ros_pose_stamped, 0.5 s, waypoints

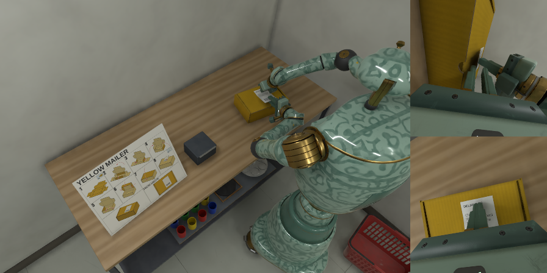R 622 -56 895, 48 0 -88, -1 -100 0, 0. L 539 -49 902, 96 -2 -27, 27 1 96, 14. Base. Camera -287 770 2057, 53 -28 -80, -45 -89 1
right_pose: {position: {x: 0.6224, y: -0.0556, z: 0.8953}, orientation: {x: 0.969, y: -0.003, z: 0.247, w: 0.001}}
right_gripper: {position: 0.0000}
left_pose: {position: {x: 0.5386, y: -0.0495, z: 0.9016}, orientation: {x: 0.565, y: 0.561, z: 0.421, w: 0.434}}
left_gripper: {position: 0.0140}
base: {forward: 0.0000, left: 0.0000, turn_left: 0.000}

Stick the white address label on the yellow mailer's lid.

right_pose: {position: {x: 0.6221, y: -0.0552, z: 0.8908}, orientation: {x: 0.970, y: -0.003, z: 0.245, w: 0.000}}
right_gripper: {position: 0.0001}
left_pose: {position: {x: 0.5135, y: -0.0490, z: 0.9047}, orientation: {x: 0.565, y: 0.562, z: 0.420, w: 0.435}}
left_gripper: {position: 0.0270}
